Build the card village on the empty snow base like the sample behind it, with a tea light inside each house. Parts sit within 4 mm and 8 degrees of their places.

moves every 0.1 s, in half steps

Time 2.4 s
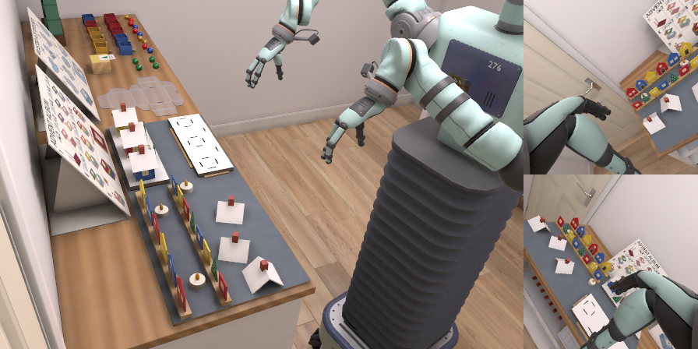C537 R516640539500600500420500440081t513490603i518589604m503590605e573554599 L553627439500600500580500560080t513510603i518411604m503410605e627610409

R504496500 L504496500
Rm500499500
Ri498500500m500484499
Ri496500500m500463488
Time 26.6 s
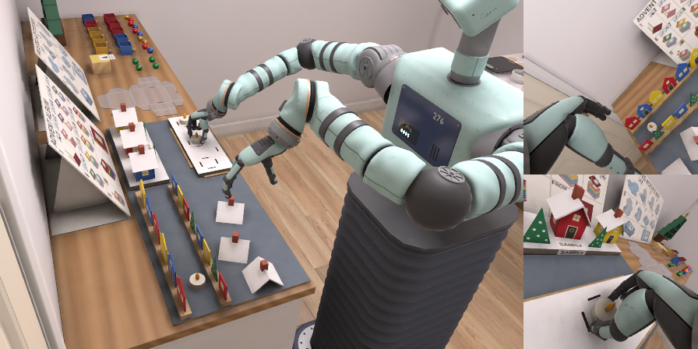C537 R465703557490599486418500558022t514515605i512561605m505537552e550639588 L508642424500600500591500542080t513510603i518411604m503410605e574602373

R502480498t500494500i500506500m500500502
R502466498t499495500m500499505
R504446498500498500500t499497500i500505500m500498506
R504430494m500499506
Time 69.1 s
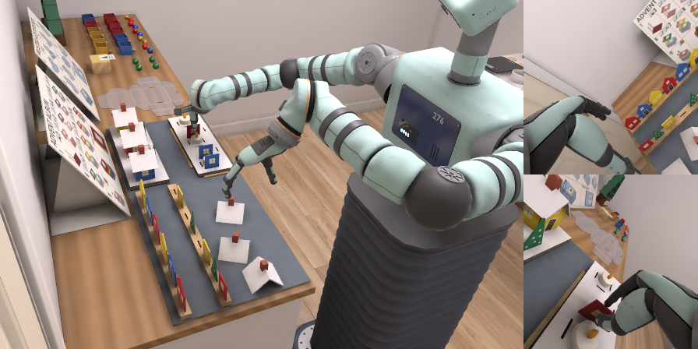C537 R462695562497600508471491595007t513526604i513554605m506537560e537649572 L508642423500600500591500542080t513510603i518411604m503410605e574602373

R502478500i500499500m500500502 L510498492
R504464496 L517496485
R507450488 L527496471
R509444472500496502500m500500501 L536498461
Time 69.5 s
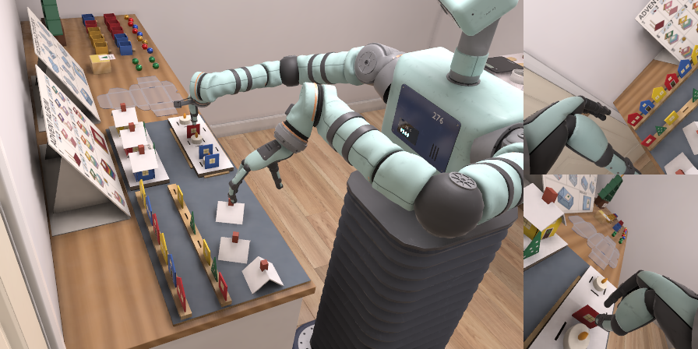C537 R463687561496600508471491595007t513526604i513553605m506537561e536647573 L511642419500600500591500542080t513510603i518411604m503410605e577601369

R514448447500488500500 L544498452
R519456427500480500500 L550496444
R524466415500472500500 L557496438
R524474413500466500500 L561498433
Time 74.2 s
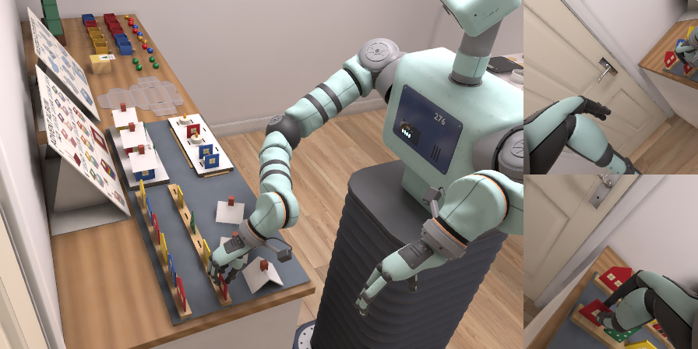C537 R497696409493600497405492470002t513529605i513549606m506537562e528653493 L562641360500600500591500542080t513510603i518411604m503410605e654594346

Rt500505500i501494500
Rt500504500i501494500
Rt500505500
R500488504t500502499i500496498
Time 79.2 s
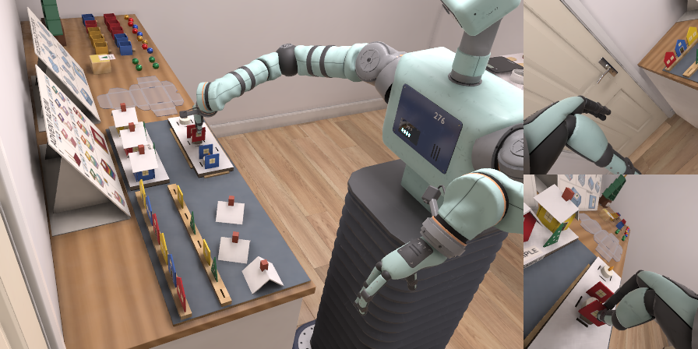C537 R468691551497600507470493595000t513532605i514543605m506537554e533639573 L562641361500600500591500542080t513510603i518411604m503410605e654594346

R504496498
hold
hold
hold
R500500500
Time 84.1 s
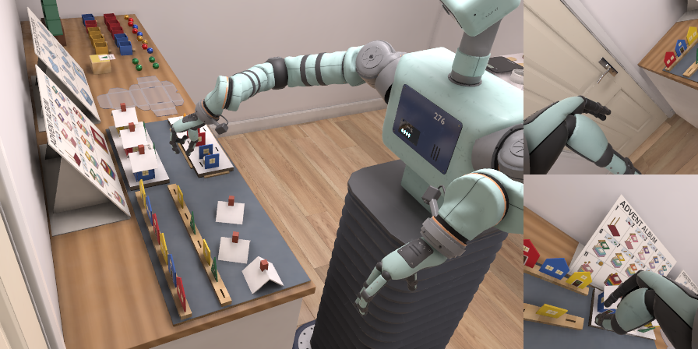C537 R464672493493600501400493503006t513526605i513553605m505537562e524643558 L562641361500600500591500542080t513510603i518411604m503410605e654594346

R500538450498462500500
R500548458498464500500
R499558468498468502500
R501566480498474500500
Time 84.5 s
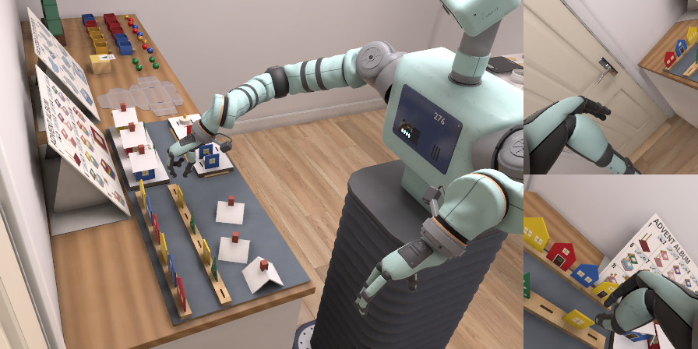C537 R463685482493600498404493474006t513526605i513553605m505537562e525648555 L562641361500600500591500542080t513510603i518411604m503410605e654594346

R502562492498486500500
R502552498498494500500
R502538502
R502522502
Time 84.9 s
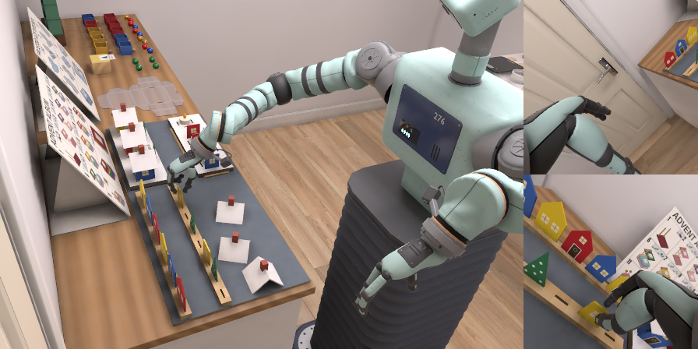C537 R463695481493600497405493469006t513526605i513553605m505537562e527653554 L562641361500600500591500542080t513510603i518411604m503410605e654594346

R502510502
hold
hold
Rt500502500i500499500
Rt499506500i500495500
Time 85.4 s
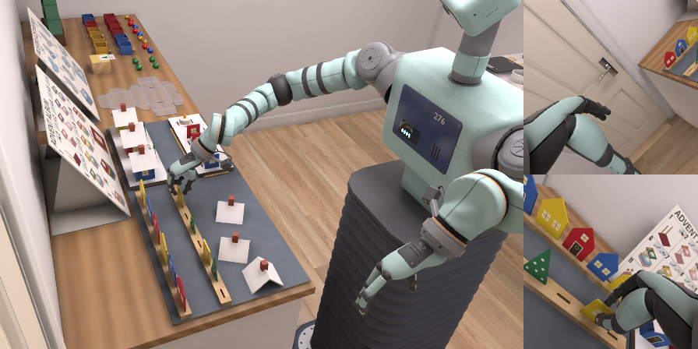C537 R463696481493600497405493469006t513527605i513553605m505537562e527654554 L562641361500600500591500542080t513510603i518411604m503410605e654594346

hold
Rt499505500i500495500
Rt500505500i500495500
Rt501505500i501495500
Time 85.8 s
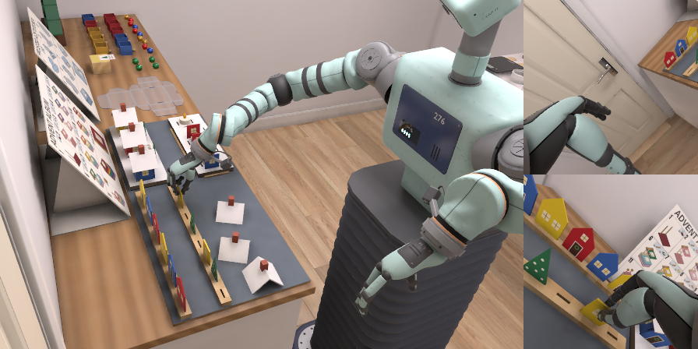C537 R463696481493600497405493469000t512533605i513547606m505537562e527654554 L562641361500600500591500542080t513510603i518411604m503410605e654594346

Ri501495500
R502486500t501505498i501495498
R502472500t501507497i501493497m500500497
R502454506500502500500i501494497
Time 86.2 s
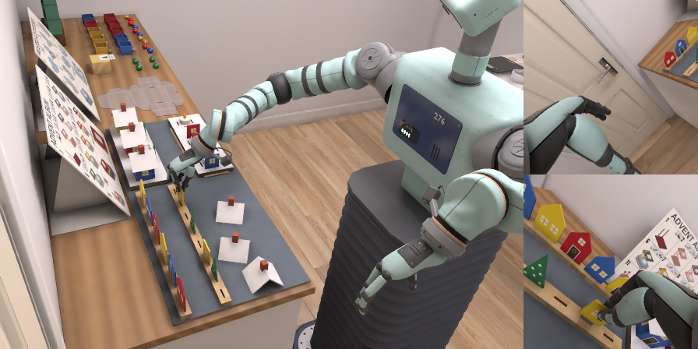C537 R463692481493600497405493470000t513532605i514543605m505537561e527653554 L562641361500600500591500542080t513510603i518411604m503410605e654594346

R499436512500506500500i501496498
R499424528500514500500i501497498m500500497
R496422550500524500500i500498498
R491434570500532500500
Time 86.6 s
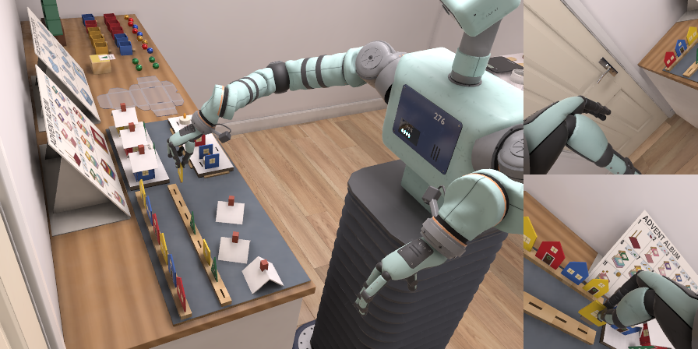C537 R462677489493600498402492483000t513532605i514543605m505537557e525646558 L562641361500600500591500542080t513510603i518411604m503410605e654594346

R491448582500536500500i500498498m500500497
R490460590500538498500
R488468592502538498500e512464539
R488476592502538500500
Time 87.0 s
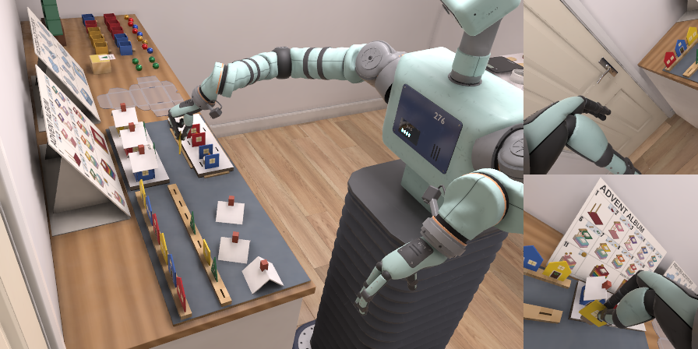C537 R460669509493600500401493511000t512532605i514543605m505537555e528639567 L562641361500600500591500542080t513510603i518411604m503410605e654594346

R490480594500538500500
R490486596500538500500
R488488596502538500500
R488492596502538500500
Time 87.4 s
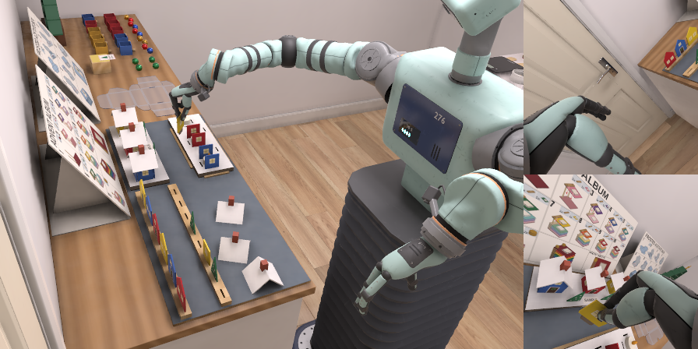C537 R457667530493600502408493539000t512532605i514543605m505537555e532633574 L562641361500600500591500542080t513510603i518411604m503410605e654593346

R490494596500536500500
R490498596500536500500
R488500594500538500500
R488504594502538500500
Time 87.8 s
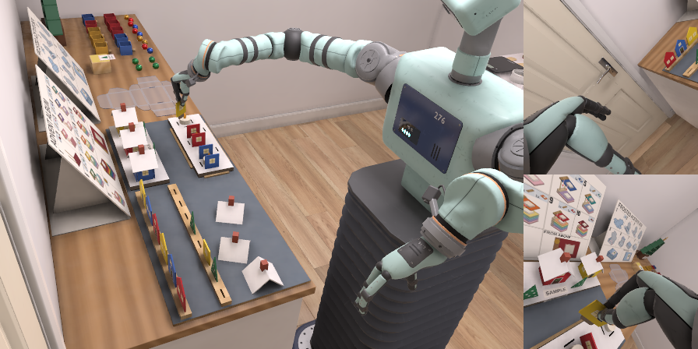C537 R454667551494600503423494563000t512532605i514543605m505537555e536629579 L562641361500600500591500542080t513510603i518411604m503410605e654593346

R490508594502538500500
R490514594500538500500
R490518592500538500500
R490524590502538500500
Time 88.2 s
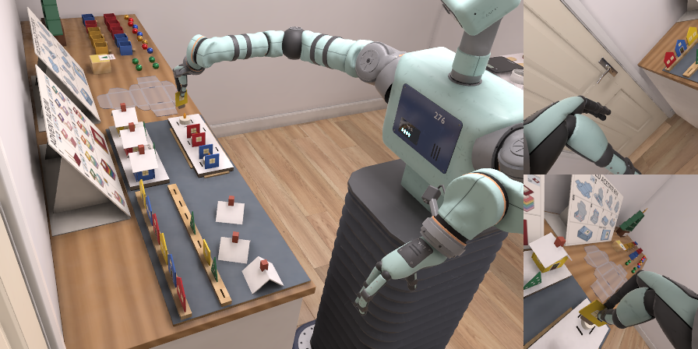C537 R452671572496600504445495583000t512532605i514543605m505537555e536628580 L562641361500600500591500542080t513510603i518411604m503410605e654594346

R490532588502536500500
R491544578502534500500
R493554566502530500500
R496556546502520500500
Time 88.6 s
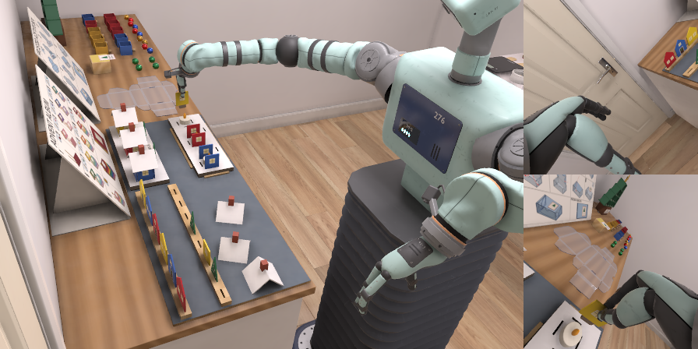C537 R450682588498600505466495594000t512532605i514543605m505537555e534633576 L562641361500600500591500542080t513510603i518411604m503410605e654594346

R499554524502512502500
R500542510
R502528502
R502514498500500500500
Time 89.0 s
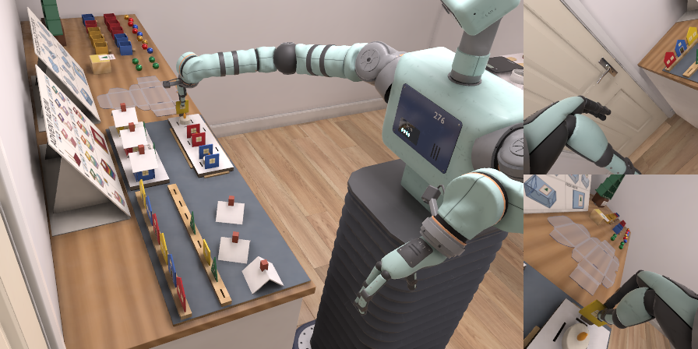C537 R450691590497600506470494595000t512532605i514543605m505537555e533637573 L562641361500600500591500542080t513510603i518411604m503410605e654593346

R502504498
hold
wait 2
R502498500
R502502500500502502500
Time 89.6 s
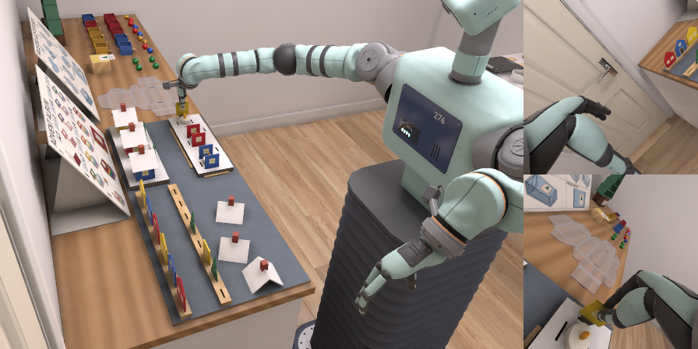C537 R449691590497600505470494595000t512533605i514544606m505537555e532638573 L562641361500600500591500542080t513510603i518411604m503410605e654593346

R502502500
R502502500
R502504500500500502500
R502506500
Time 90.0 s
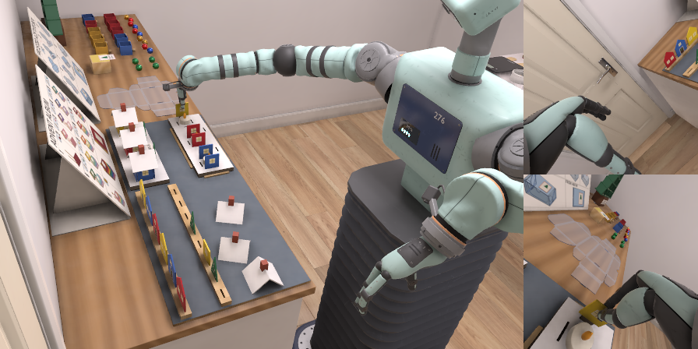C537 R449693590496600505471494595000t513533605i514544606m505537555e532639572 L562641361500600500591500542080t513510603i518411604m503410605e654593346

R504506500
R504508500
R502508498
R502504498t502509497i501497498m500501499
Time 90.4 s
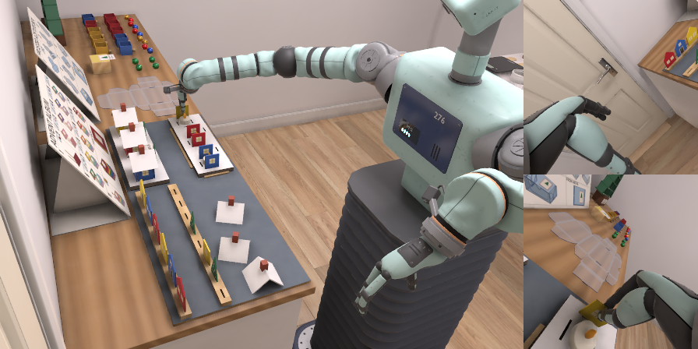C537 R449695590496600505471494595000t513533605i514544606m505537555e532640572 L562641361500600500591500542080t513510603i518411604m503410605e654593346

hold
hold
Rt501507498i500497499
Rt500503499i500499500
Rt500499500i500501500
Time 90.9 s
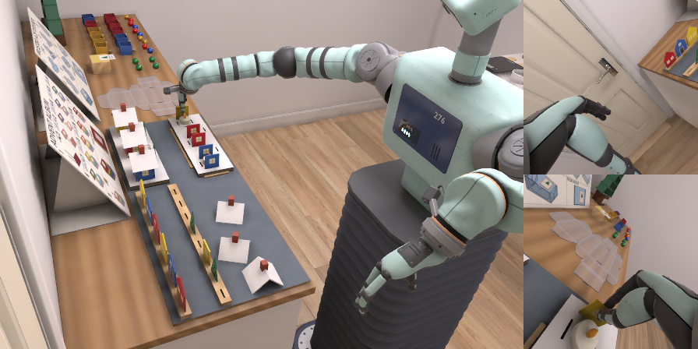C537 R449695590496600505471494595000t513533605i514544606m505538554e532640572 L562641361500600500591500542080t513510603i518411604m503410605e654593346

Rt500499500
Rt500499500i500502501
Rt500499500i499504501
Rt500496499i499507500m500500501
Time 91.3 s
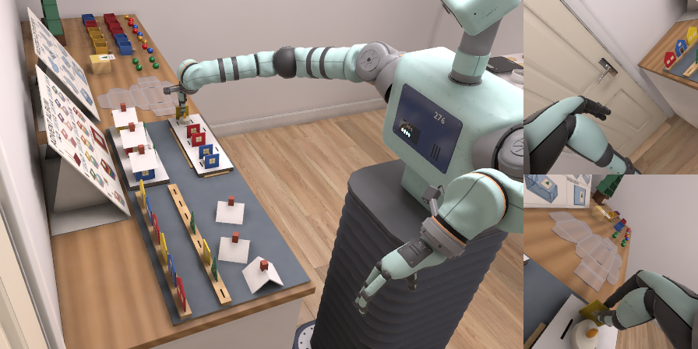C537 R449695590496600505471494595000t512530605i514546606m505538554e532640572 L562641361500600500591500542080t513510603i518411604m503410605e654594346

Rt500494499i499508499m500499504
Rt500496499m500499503
Rt500498500i499504500m500500502
Rm500499504
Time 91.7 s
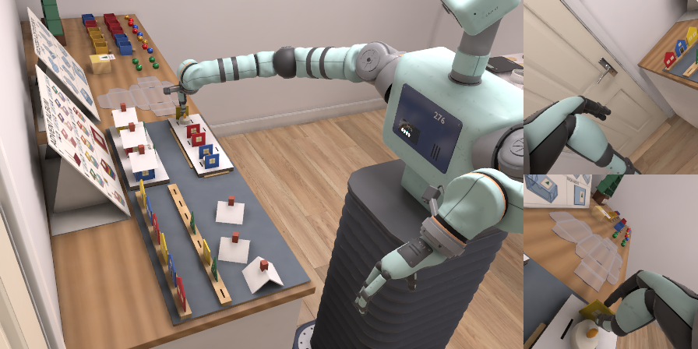C537 R449696590496600505471494595007t512526604i513553606m505537557e532640572 L562641361500600500591500542080t513510603i518411604m503410605e654594346

R502484500
R502470500
R504458492m500500502
R507446484500498500500
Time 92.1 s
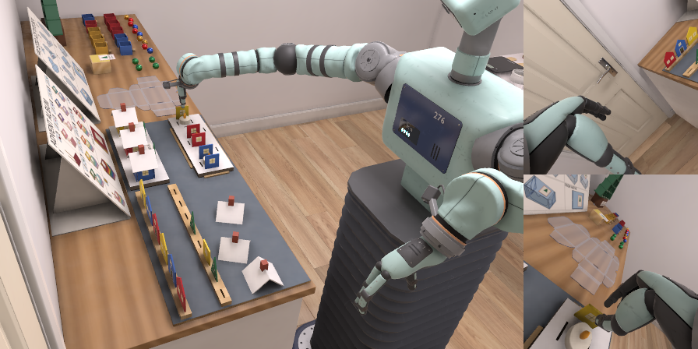C537 R450689589496600505470494595007t512526604i513553606m505536561e533638573 L562641361500600500591500542080t513510603i518411604m503410605e654593346

R512446460500494500500
R519454435500490500500m500501501e507480516
R524462413500480500500
R526468401500472498500
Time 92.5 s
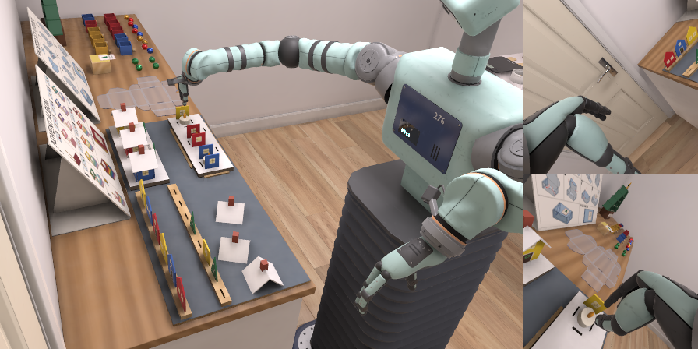C537 R453680574495600506459493591007t512526604i513553606m505537562e535634577 L562641361500600500591500542080t513510603i518411604m503410605e654594346

R526476397500470498500
R527482395498468500500
R527486393498466500500
R527488393498466498500
